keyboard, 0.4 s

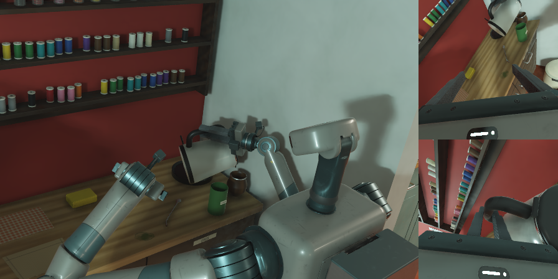R 76 850 1715, -91 7 40, 19 94 27, 23. L -105 823 1273, -3 57 82, 91 36 -22, 128. Camera 1141, 5 46 89, 99 -12 0

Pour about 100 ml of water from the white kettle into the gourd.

R> d3 r2 j1 x22
